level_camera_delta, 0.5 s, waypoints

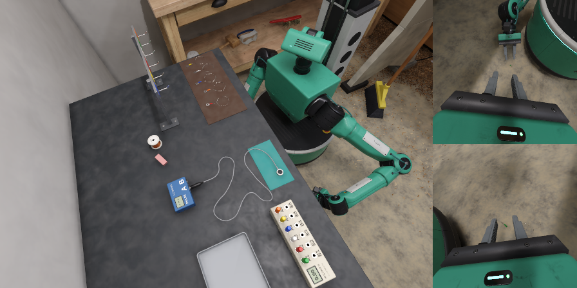R 239 1470 475, 64 67 -39, -58 8 -81, 34. L 336 1249 332, -47 75 47, 75 5 66, 30. Camera 1560, -10 88 47, 99 11 0

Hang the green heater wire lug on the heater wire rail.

R513522500496488509500 L500500500
